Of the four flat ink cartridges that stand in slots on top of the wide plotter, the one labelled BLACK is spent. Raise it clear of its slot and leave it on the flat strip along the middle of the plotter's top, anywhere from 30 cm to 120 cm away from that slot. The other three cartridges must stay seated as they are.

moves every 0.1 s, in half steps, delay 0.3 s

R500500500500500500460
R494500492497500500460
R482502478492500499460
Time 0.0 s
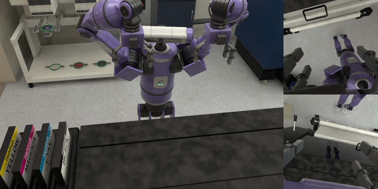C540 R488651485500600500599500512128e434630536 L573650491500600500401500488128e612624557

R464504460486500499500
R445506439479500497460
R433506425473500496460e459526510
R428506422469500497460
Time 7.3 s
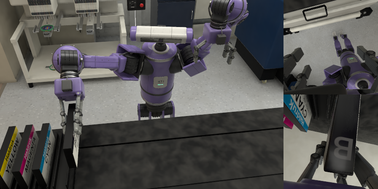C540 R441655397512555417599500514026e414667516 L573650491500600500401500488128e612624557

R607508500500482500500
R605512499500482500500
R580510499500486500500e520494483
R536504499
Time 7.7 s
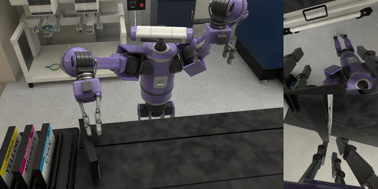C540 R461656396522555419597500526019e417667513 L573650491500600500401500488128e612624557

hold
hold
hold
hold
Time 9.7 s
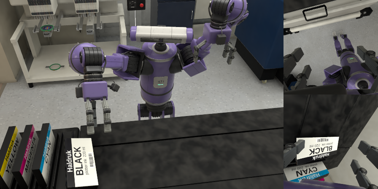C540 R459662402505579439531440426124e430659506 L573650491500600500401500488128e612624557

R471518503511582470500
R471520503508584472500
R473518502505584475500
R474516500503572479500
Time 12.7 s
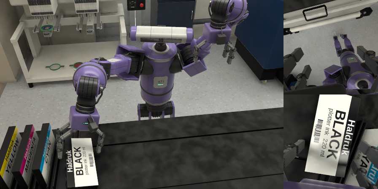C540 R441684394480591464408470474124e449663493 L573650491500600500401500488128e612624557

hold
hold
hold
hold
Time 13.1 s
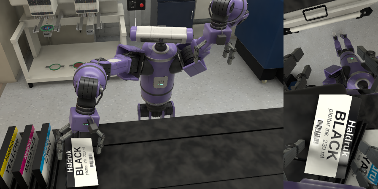C540 R442684394480591464408470474124e450664493 L573650491500600500401500488128e613624557

hold
hold
hold
hold
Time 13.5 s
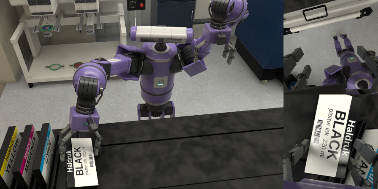C540 R442684394480591464408470474100e450663493 L573650491500600500401500488128e612624557

hold
R501492504
R504484507
R511468514499500498500
R521458519499502493500
R539460525497506484500
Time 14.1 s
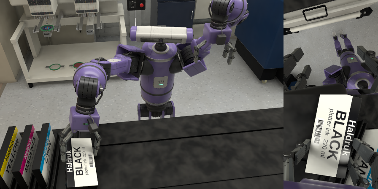C540 R442684394480591464408470474100e450663493 L573651491500600500401500488128e612624557

R552474525498508478500
R541486518498506481500
R526492510500504487500
R512496505
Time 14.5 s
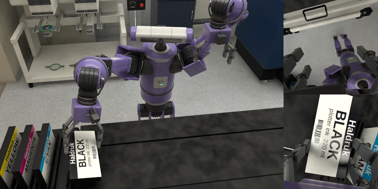C540 R445678397484592464407474475100e450660495 L573650491500600500401500488128e612624557

R507498502499500498500
R501498502
R498498501
hold
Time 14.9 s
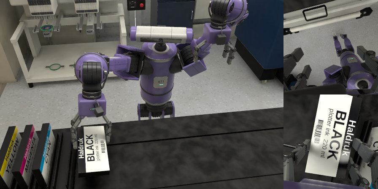C540 R453675401493593464403485479100e448659496 L573650491500600500401500488128e612624557

hold
hold
R502500499
hold
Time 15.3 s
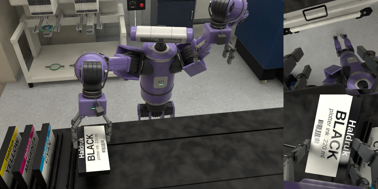C540 R453675401493593464403484479100e447659496 L573650491500600500401500488128e613624557

hold
hold
R517498502499500498500
R537500504499502496500
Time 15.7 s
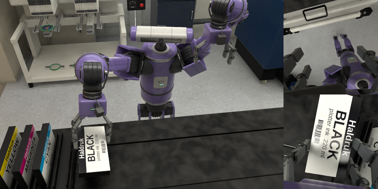C540 R453675401493593464403484479100e448659496 L573650491500600500401500488128e613624557

R566502505501504494500
R590502506501504494500
R603502506502502493500
R604502507501504492500
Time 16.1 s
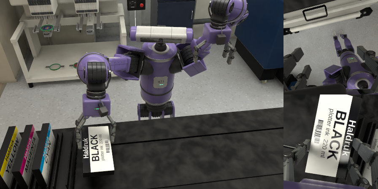C540 R457675401494593464403486480100e448659496 L573650491500600500401500488128e612624557

R604504507500504490500
R604502507500504490500
R602502507501504492500
R603504506501504492500
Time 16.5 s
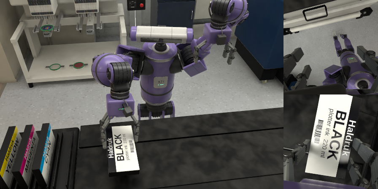C540 R478676402497594465402491483100e454659494 L573650491500600500401500488128e612624557

R600506506501502492500
R595508505501502494500
R585514503
R572520500
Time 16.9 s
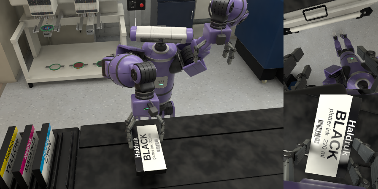C540 R504678404503594466401498487100e465659491 L573650491500600500401500488128e612624557

R556526496
R541532493
R521534491
R508530491
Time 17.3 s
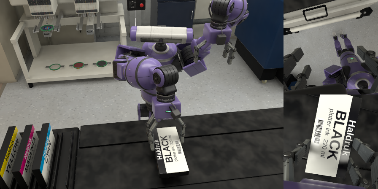C540 R522682404504594467401500488100e477660490 L573650491500600500401500488128e612624557

R501520494
R500510497
hold
R502504499
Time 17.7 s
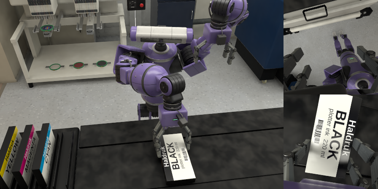C540 R526689402504594467401500487100e480663488 L573651491500600500401500488128e613624557

hold
hold
R500500500
hold
hold
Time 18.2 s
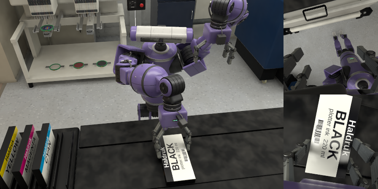C540 R526689403505594467401500487100e480664488 L573650491500600500401500488128e612624557

hold
R500498500
hold
hold
hold
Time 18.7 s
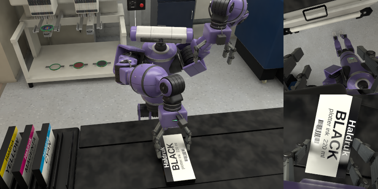C540 R526689403504594466401500487100e479664488 L573650491500600500401500488128e612624557

hold
hold
hold
hold
hold
R500500500500500500520
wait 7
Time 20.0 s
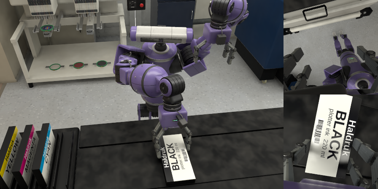C540 R526689402504594466401500487105e480664488 L573650491500600500401500488128e613624557

R501496504500500500508
R499486511
R496466524
R496440539
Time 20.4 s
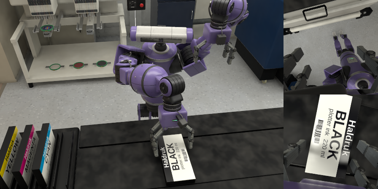C540 R526689402504594466401500487120e480664488 L573650491500600500401500488128e613624557

R495424551
R493420555
R494430546
R497448534
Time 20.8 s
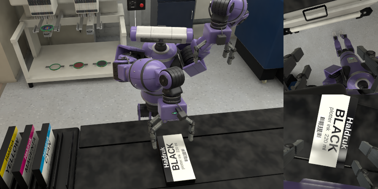C540 R526682407505594466401500488128e477660490 L573650491500600500401500488128e613624557

R498470520
R498488507
hold
hold
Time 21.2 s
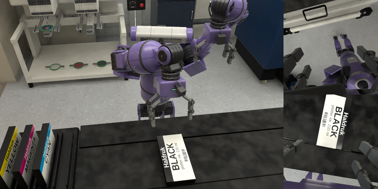C540 R524668417505594466401500487128e476652494 L573650491500600500401500488128e612624557

hold
hold
hold
R500500500
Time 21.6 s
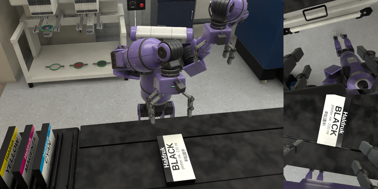C540 R524665419504594466401500487128e476651495 L573650491500600500401500488128e612624557

hold
hold
hold
hold
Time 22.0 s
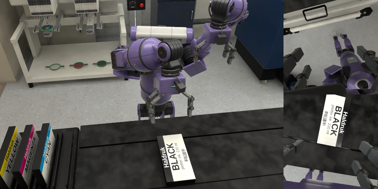C540 R524665419504594466401500487128e476651495 L573650491500600500401500488128e613624557

hold
hold
hold
hold
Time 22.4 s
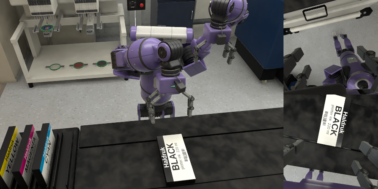C540 R524665419504594466401500487128e476651495 L573650491500600500401500488128e613624557

done
